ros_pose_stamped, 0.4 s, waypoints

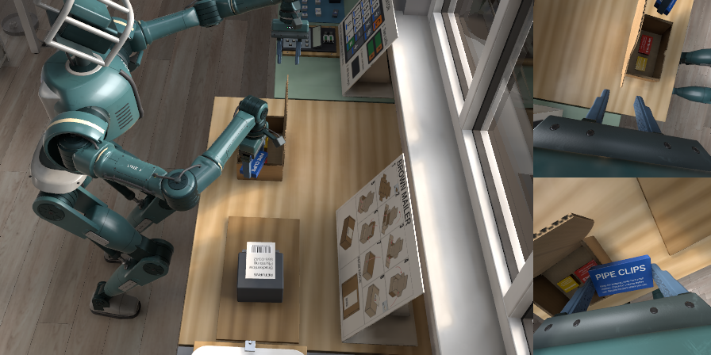R 501 -104 125, 0 0 -100, -31 -95 0, 93. L 588 219 249, 0 -36 -93, -100 -1 0, 44. Base. Camera 570 -1286 1417, -2 66 -75, 100 5 2
right_pose: {position: {x: 0.5008, y: -0.1038, z: 0.1246}, orientation: {x: -0.987, y: 0.159, z: 0.000, w: 0.002}}
right_gripper: {position: 0.0935}
left_pose: {position: {x: 0.5882, y: 0.2192, z: 0.2486}, orientation: {x: 0.697, y: -0.693, z: 0.129, w: 0.132}}
left_gripper: {position: 0.0438}
base: {forward: 0.0000, left: 0.0000, turn_left: 0.000}

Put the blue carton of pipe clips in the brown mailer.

right_pose: {position: {x: 0.5112, y: 0.0051, z: 0.1086}, orientation: {x: -1.000, y: 0.029, z: 0.001, w: 0.005}}
right_gripper: {position: 0.0912}
left_pose: {position: {x: 0.5884, y: 0.2192, z: 0.2484}, orientation: {x: 0.697, y: -0.692, z: 0.130, w: 0.132}}
